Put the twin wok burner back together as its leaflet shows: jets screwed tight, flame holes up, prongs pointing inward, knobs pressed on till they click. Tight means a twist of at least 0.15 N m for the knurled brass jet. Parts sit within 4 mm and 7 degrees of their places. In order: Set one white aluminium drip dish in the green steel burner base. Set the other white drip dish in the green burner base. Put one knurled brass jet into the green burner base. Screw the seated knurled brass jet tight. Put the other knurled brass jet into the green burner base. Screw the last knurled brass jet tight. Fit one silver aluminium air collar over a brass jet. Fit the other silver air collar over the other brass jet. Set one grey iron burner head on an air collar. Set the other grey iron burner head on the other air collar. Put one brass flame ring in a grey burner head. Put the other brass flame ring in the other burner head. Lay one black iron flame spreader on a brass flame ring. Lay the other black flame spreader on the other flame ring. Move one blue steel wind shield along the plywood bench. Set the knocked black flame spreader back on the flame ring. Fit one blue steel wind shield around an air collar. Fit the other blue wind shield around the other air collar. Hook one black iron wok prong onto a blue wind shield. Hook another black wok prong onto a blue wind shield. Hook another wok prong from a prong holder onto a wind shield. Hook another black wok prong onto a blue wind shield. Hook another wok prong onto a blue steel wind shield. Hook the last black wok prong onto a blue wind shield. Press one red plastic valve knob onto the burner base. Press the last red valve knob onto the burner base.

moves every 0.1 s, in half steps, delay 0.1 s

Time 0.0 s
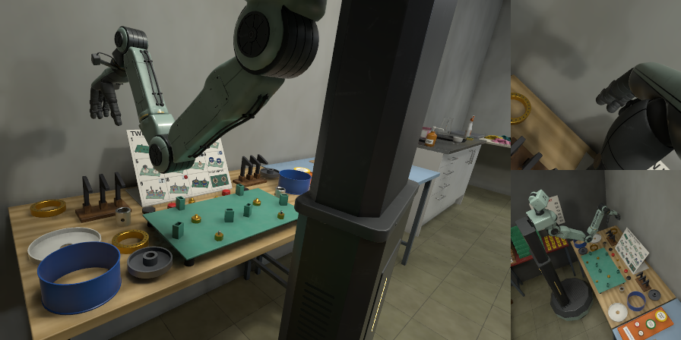C517 R384541486500600500420500560115t519487648i527625649m505626650r484626645e451551437

hold
Rm500498500
Ri497500500m500477498r500488501
Ri495500500m501448482r500451492
Ri493500499m502435455r502430465
Rm502453449r503439438
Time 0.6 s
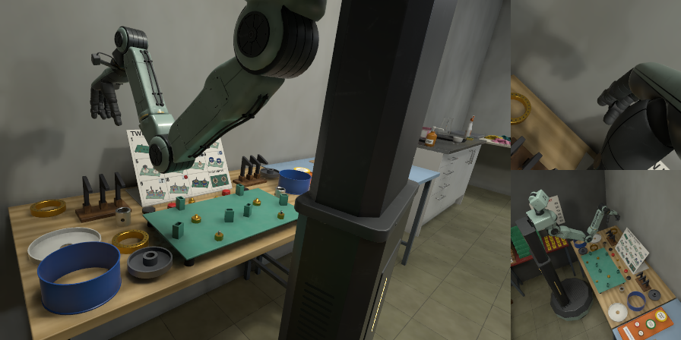C517 R384541486500600500420500560099t519487648i524624649m506586640r483593643e451551437

Rm502479463r504471444
Rm501495486
Rm501498492
Rm500500494
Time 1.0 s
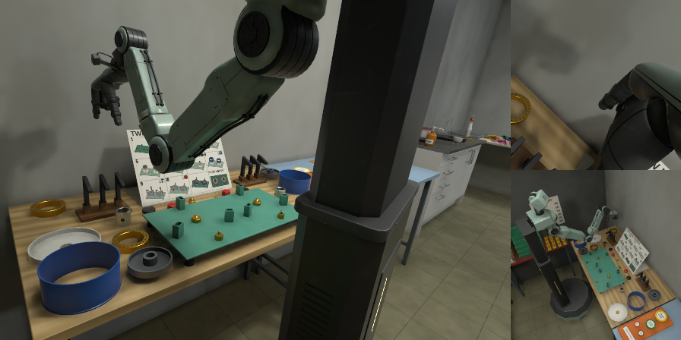C517 R384541486500600500420500560081t520487647i520621650m508553595r487548581e451551437

Rr500500499 B500500499
B500500496
B500500492
B500500487
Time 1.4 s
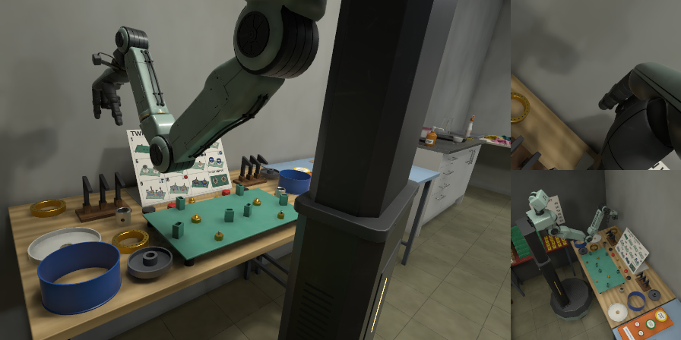C517 R385541487500600500420500560081t520487647i520621650m508553589r487548580e451551437

B500500483
B500500479
R502500501 B500500476
B500500472
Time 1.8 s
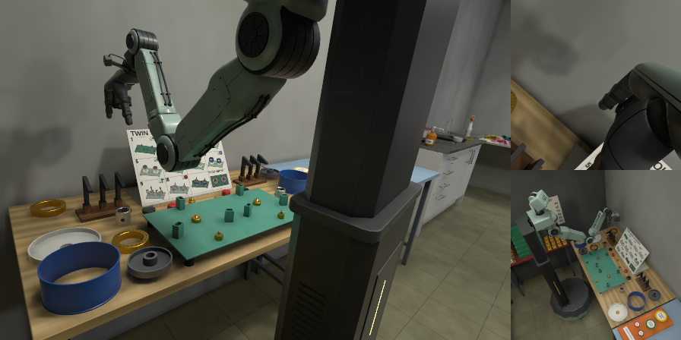C517 R392541495500600500424500565081t520487647i520621650m508553589r487548580e454551441

B500500468
B500500464
B500500461
B500500459
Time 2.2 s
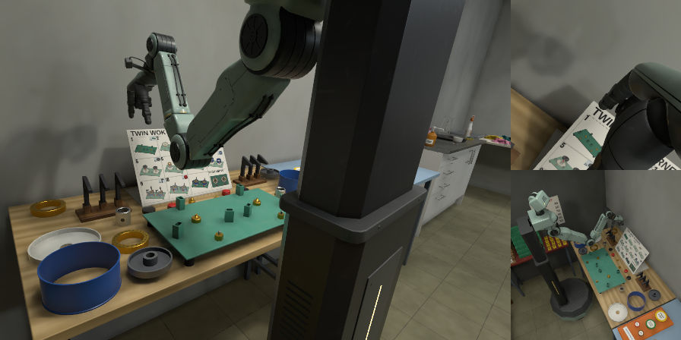C517 R405541508500600500431500572081t520487647i520621650m508553589r487548580e461551447

R502500501 B500500455
B500500452
B500500449
B500500446
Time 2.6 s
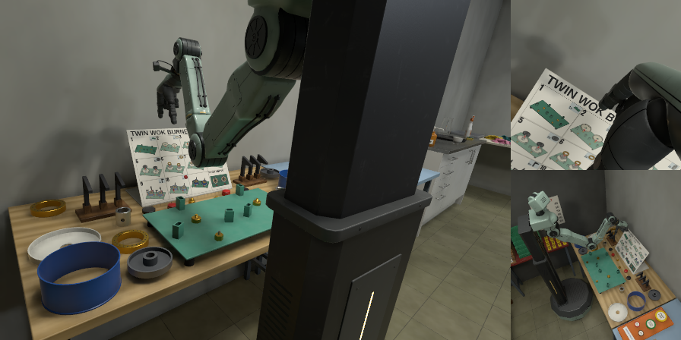C517 R425541523500600500442500581081t520487647i520621650m508553589r487548580e472551455

B500500443
B500500441
B500500439
R502498501 B500500437
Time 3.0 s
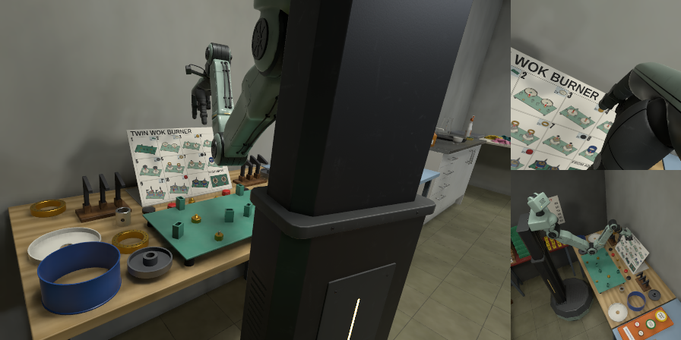C517 R453541539500600500457500590081t520487647i520621650m508553589r487548580e487551463

B500500435
R500500500 B500500434
B500500433
B500500432
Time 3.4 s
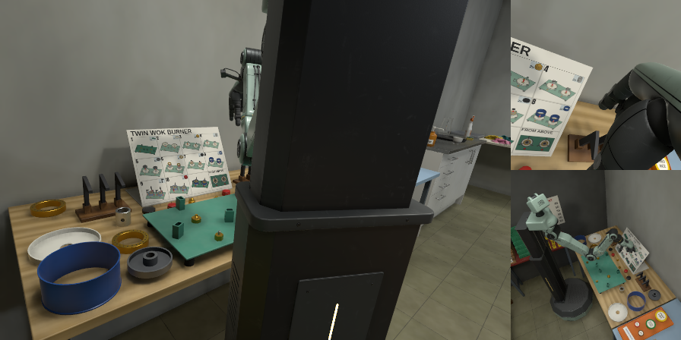C517 R488541549500600500476500597081t520487647i520621650m508553589r487548580e505551469

B500500430
B500500430
B500500430
B500500429
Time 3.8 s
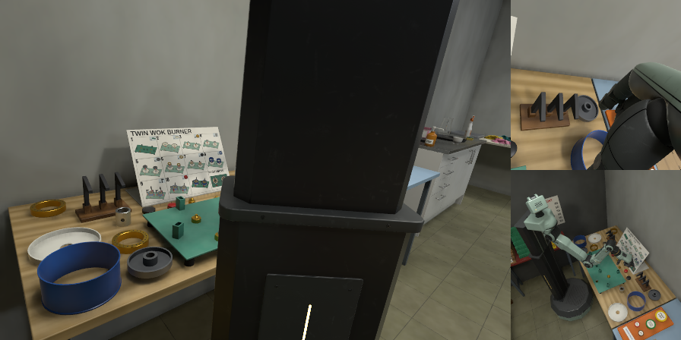C517 R527541553500600500498500600081t520487647i520621650m508553589r487548580e526551470

B500500429
B500500430
B500500431
B500500432
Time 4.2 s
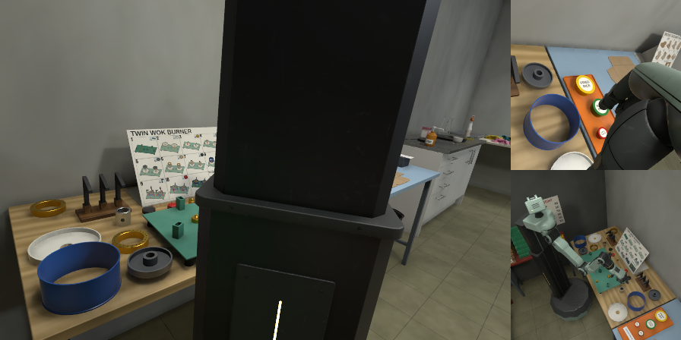C517 R566541548500600500520500598081t520487647i520621650m508553589r487548580e547551468

B500500432
B500500434
B500500435
B500500437
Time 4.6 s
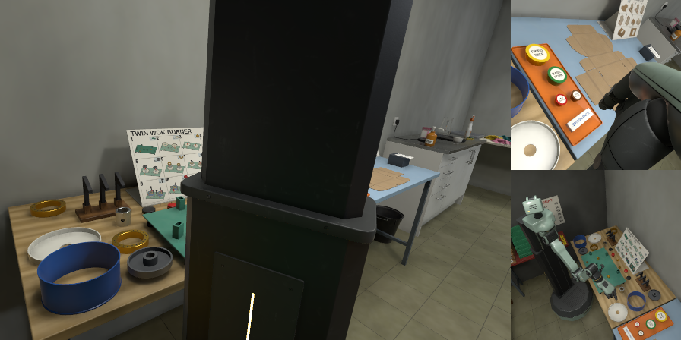C517 R601541536500600500539500592081t520487647i520621650m508553589r487548580e566551461

B500500438
B500500441
B500500443
B500500446
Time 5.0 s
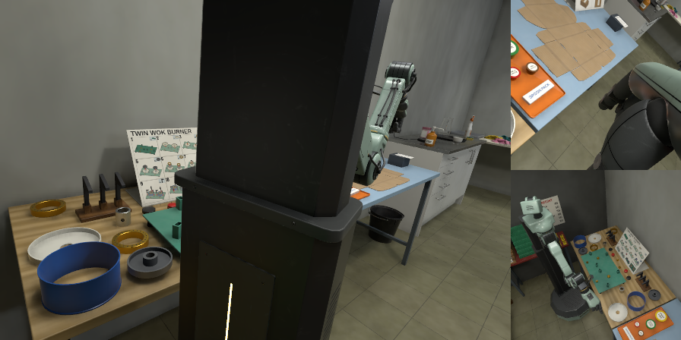C517 R630541518500600500556500583081t520487647i520621650m508553589r487548580e581551451

B500500449
B500500451
B500500454
B500500458
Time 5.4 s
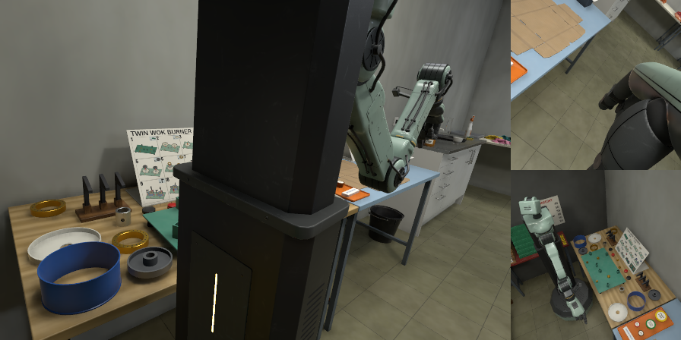C517 R651541500500600500568500573081t520487647i520621650m508553589r487548580e593551441

B500500461
R499500502 B500500464
B500500468
B500500472
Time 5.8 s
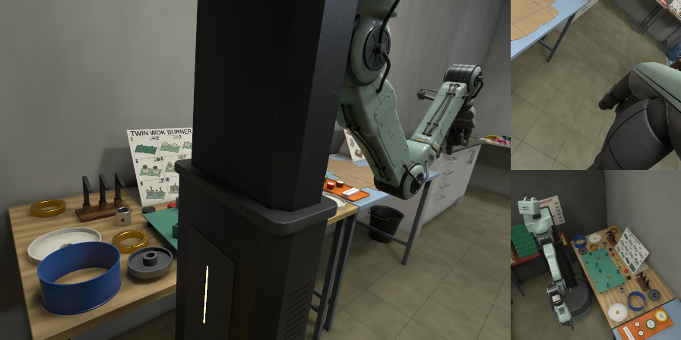C517 R665541484500600500577500564081t520487647i520621650m508553589r487548580e601551432

B500500475
R497498501 B500500479
B500500483
R499500502 B500500487
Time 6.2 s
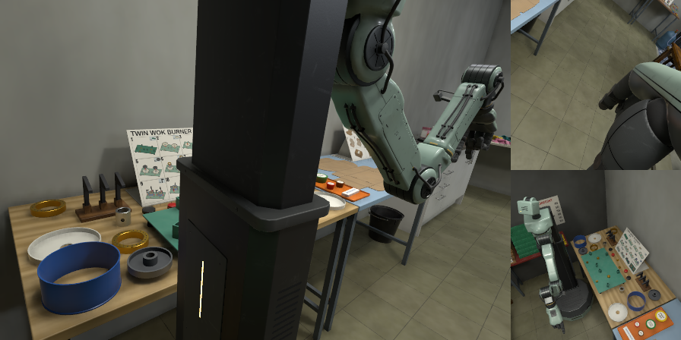C517 R672541474500600500581500559081t520487647i520621650m508553589r487548580e605551425

B500500491
B500500495
B502500499
B511500500
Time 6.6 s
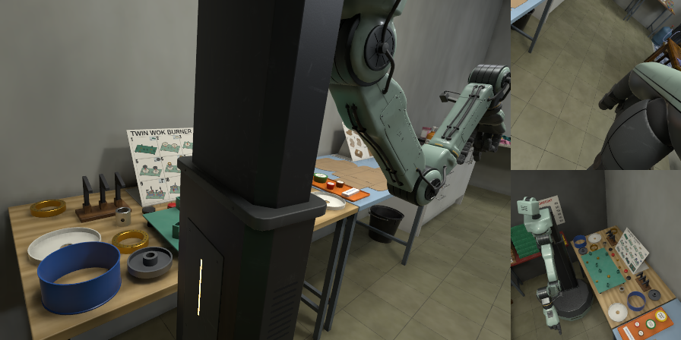C517 R675541470500600500582500557081t520487647i520621650m508553589r487548580e606551423

B523500501
R505504504 B534500500
B543500500
B550500500
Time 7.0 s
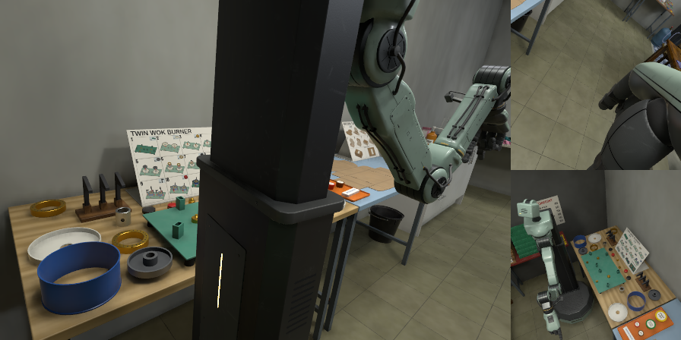C517 R684541477500600500582500557081t520487647i520621650m508553589r487548580e614551428

B553500500
B553500500
B550500500
B543500500
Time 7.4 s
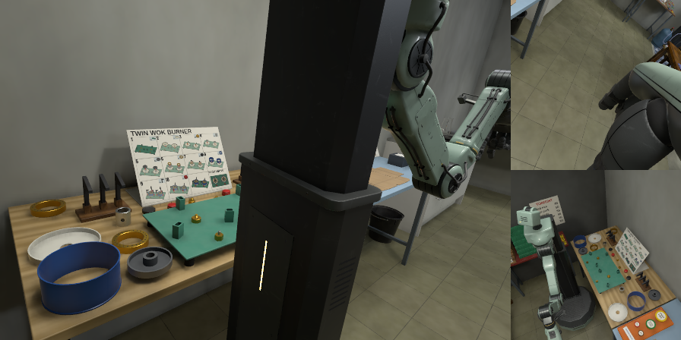C517 R703541490500600500582500557081t520487647i520621650m508553589r487548580e633551441

B535500500
B524500500
B512500500
B503500501
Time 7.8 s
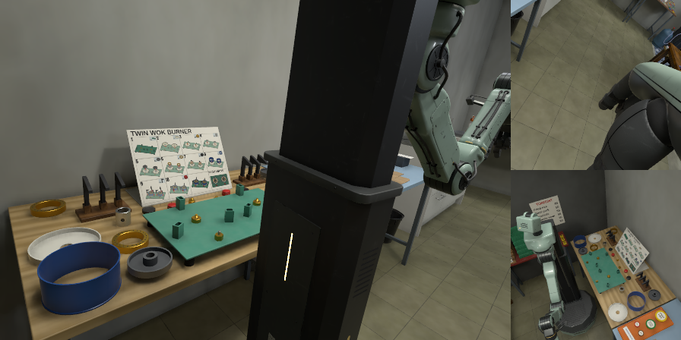C517 R715541498500600500582500557081t520487647i520621650m508553589r487548580e646551450

B499500505
B499500510
B500500514
B500500518
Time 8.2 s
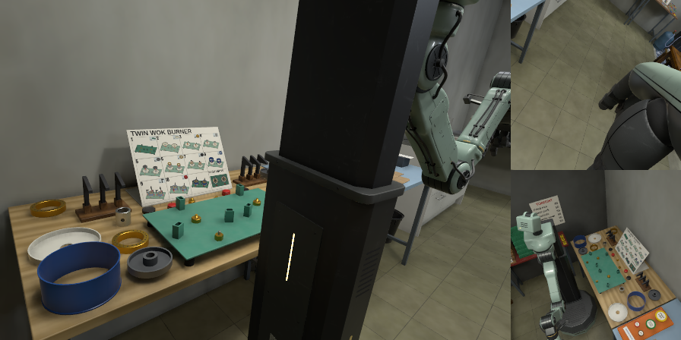C517 R712541500500600500581500558081t520487647i520621650m508553589r487548580e645551452

B500500523
R497498501 B500500528
B500500532
B500500535
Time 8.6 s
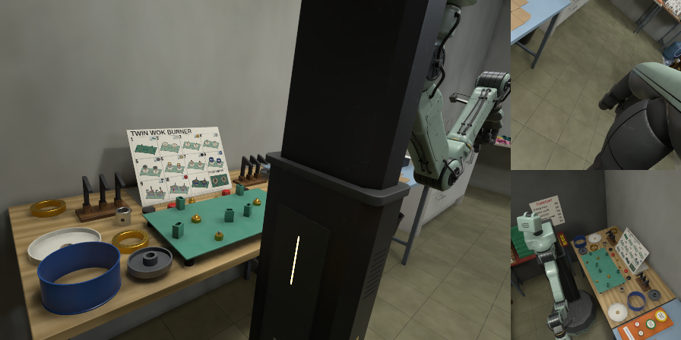C517 R704541512500600500577500564081t520487647i520621650m508553589r487548580e642551457

B500500539
B500500543
B500500546
R497500501 B500500549
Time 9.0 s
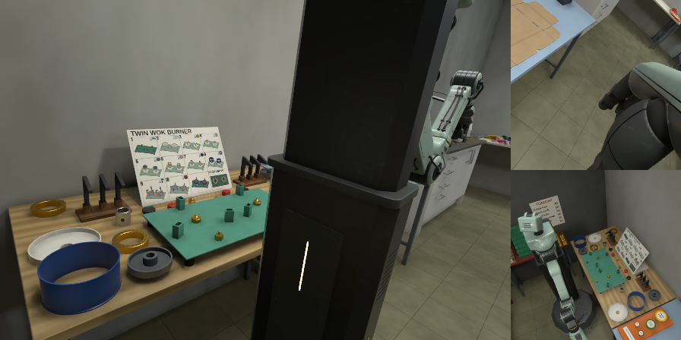C517 R690541529500600500568500573081t520487647i520621650m508553589r487548580e635551467

B500500553
B500500555
B500500558
B500500561
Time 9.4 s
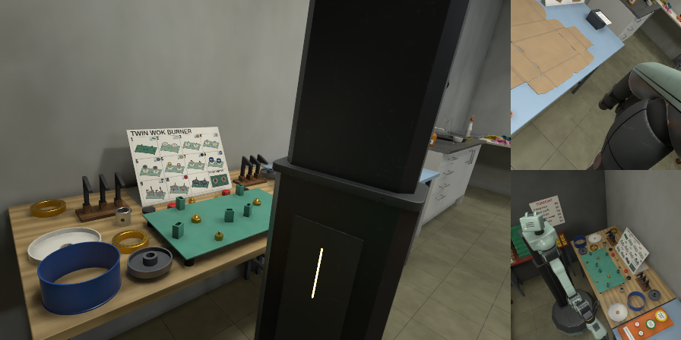C517 R667541548500600500555500584081t520487647i520621650m508553589r487548580e623551477

B500500563
B500500564
B500500566
B500500568
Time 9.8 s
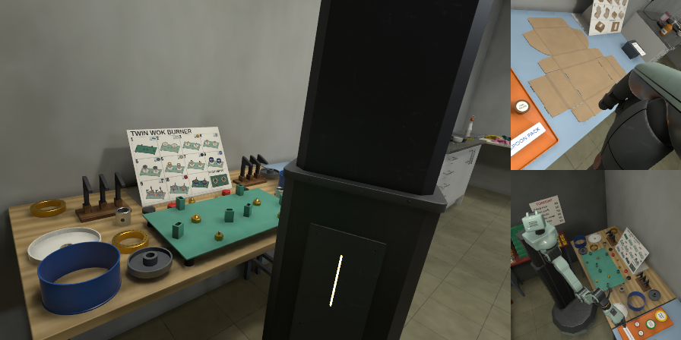C517 R636541565500600500538500593081t520487647i520621650m508553589r487548580e608551487

B500500569
B500500569
B500500569
B500500570
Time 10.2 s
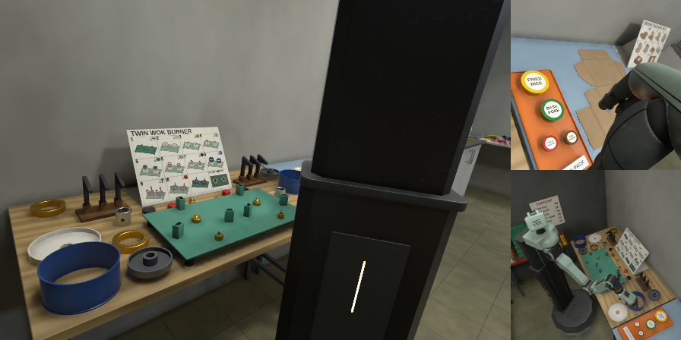C517 R599541577500600500517500599081t520487647i520621650m508553589r487548580e588551495

B500500570
B500500569
B500500568
B500500568
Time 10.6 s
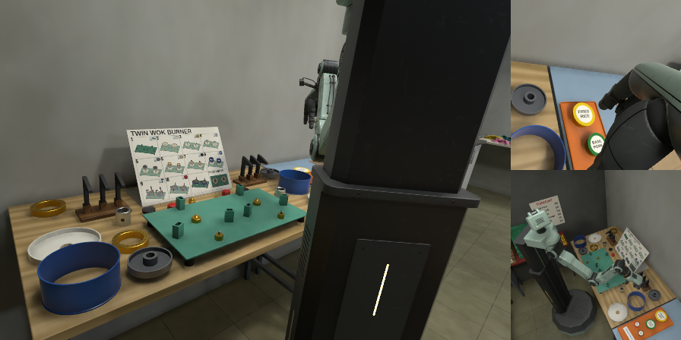C517 R561541581500600500495500600081t520487647i520621650m508553589r487548580e568551498

B500500567
B500500565
B500500563
B500500561
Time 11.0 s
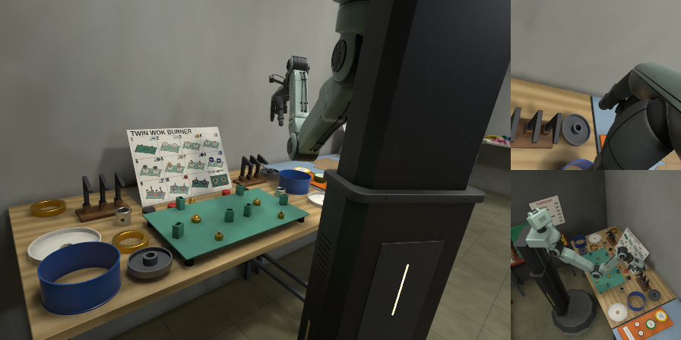C517 R524541576500600500475500597081t520487647i520621650m508553589r487548580e548551497

B500500559
B500500556
B500500553
B500500550
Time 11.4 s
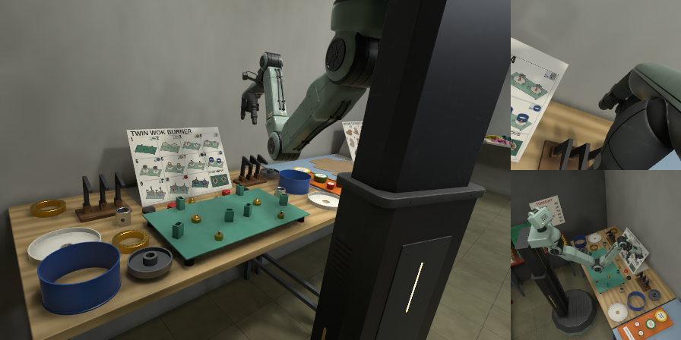C517 R494541566500600500458500591081t520487647i520621650m508553589r487548580e531551492

B500500547
B500500544
B500500540
B500500536
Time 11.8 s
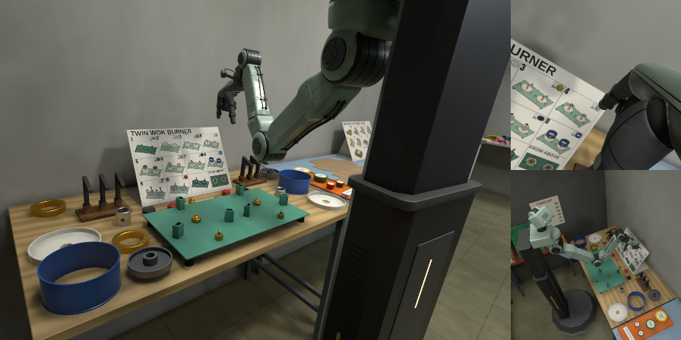C517 R471541555500600500445500584081t520487647i520621650m508553589r487548580e518551486

R502500501 B500500532
B500500528
B500500524
B500500519
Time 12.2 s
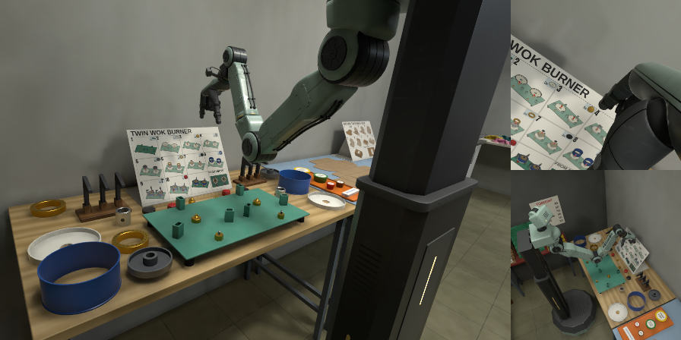C517 R457541545500600500438500578081t520487647i520621650m508553589r487548580e510551481

B500500515
R504500502 B500500511
B500500506
hold
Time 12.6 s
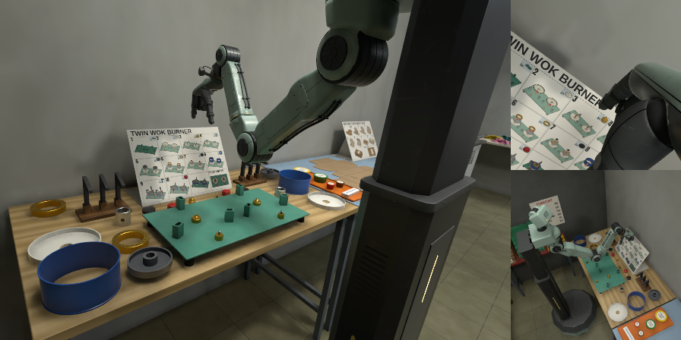C517 R451541541500600500434500576081t520487647i520621650m508553589r487548580e506551478

R500498500
hold
hold
R483508479t500501500i499500500
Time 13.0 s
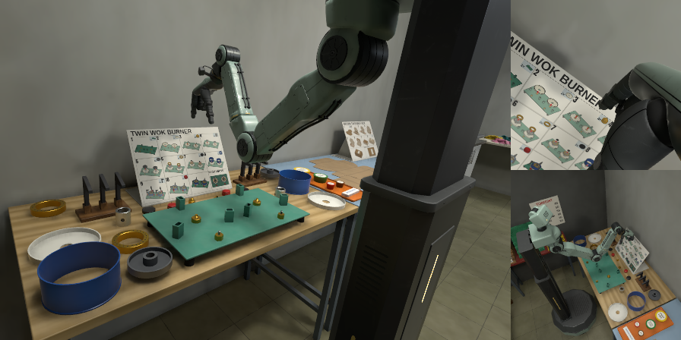C517 R451541541500600500434500575081t520487647i520621650m508553589r487548580e506551478

R464516456498500499500t500504501i500497500
R446522438t500507501i500494500
R436528427499500497500t500509501i500491500
R434530421497500497500t500511501i500490500
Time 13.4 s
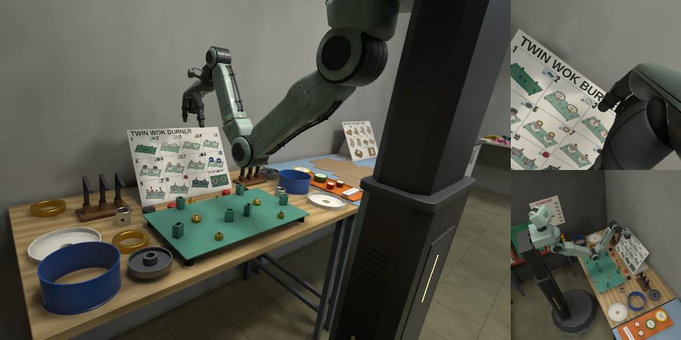C517 R442545530501600499435501576072t520492649i520615650m508553589r487548580e502554473

R434528421t500511500i500490500
R436530422496500498500t500511500i500489497
R436530422497500497500t500510499i500489491
R434530421497498497500t500508496i501490486
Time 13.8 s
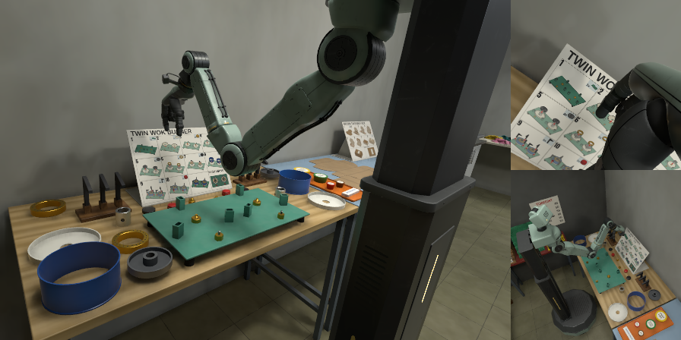C517 R428551513503600497435504576052t520506649i520601649m508553589r487548580e496557461

R434530421t500510490i502491484
R434530421498500499500t501511483i502491489
R435528424496500498500t502509484i502491495
R435528424t502508490i502490499
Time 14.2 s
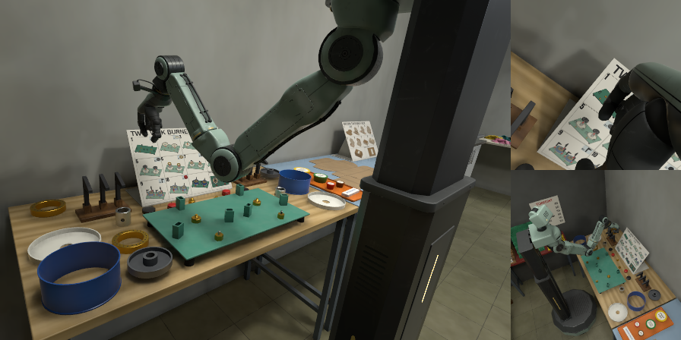C517 R413558495505600495434507575031t521520636i522588631m508553589r487548580e490558450

R434528421498500499500t501508496i501490500
R434530421498500499500t500510499i500495500
R434530421498498499500i500495500
R437532423496498498500t500505500i500496500
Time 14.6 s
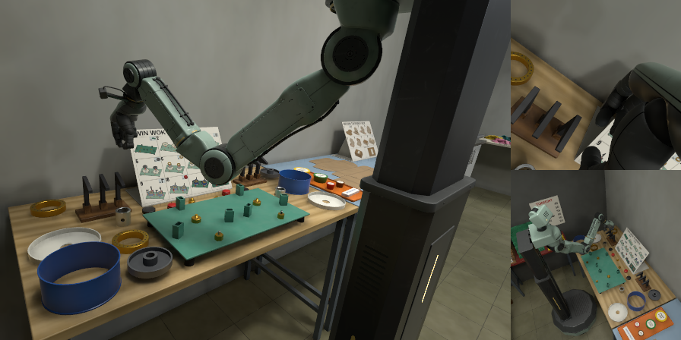C517 R398565478506600494434509575016t522530629i523578631m508553589r487548580e484557441

R437534425t500506500
R438540427498500499500t501499499i501497499
R440548428498500499500t501507496i502490495m500500498r500501497
R443558434497500501500t500500499i500500499m500500501r499500500
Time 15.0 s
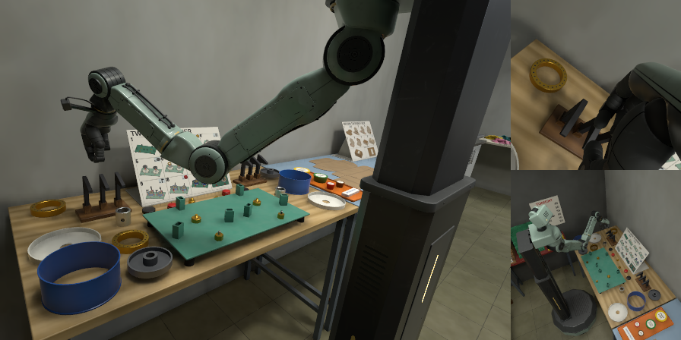C517 R384573461509599492434512574009t522535629i524574631m508553589r487548580e478553432

R450568439497500501500t499503501i499502501m500500501r500500501
R455576448t500500501i500502501m500500501r500500501
R462586457499500502500t500507497i501493497m500500497r500500497
R472596468t500501500i500501500m500499500r500500501
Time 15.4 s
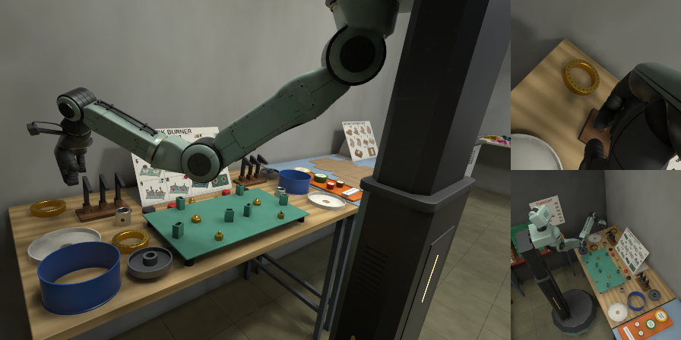C517 R373589448510599490434514574005t522538628i524572630m508553589r487549579e474550426

R480598476499500502500m500500501r500500501
R488588486
R495570496
R499540502i500501501
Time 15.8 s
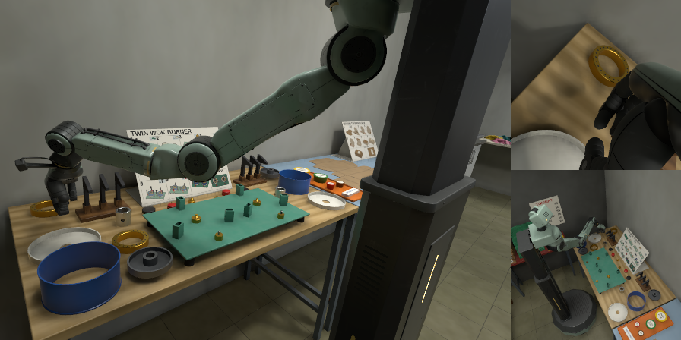C517 R369610443510599490434514574005t522539628i524574630m508552590r487549580e473549423

R501512503499500502500
hold
hold
R497524503
